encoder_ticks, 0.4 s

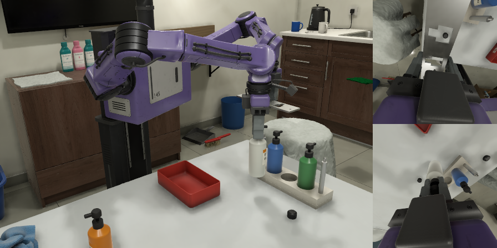R joints 124 24 57 88 96 90 -4, 536 -99 209, 1 1 -100, -48 88 0, 22. L joints 130 50 58 115 -37 -97 66, 444 189 210, -1 0 -100, -34 -94 0, 58. Torso joints 624. Base. Camera 895 -959 594, -54 76 -36, 82 57 -3
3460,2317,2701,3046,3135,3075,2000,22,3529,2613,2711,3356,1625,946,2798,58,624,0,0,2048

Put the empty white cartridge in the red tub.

3633,2588,2632,3436,3082,3075,2568,0,3531,2613,2711,3356,1626,945,2798,48,624,0,0,2048
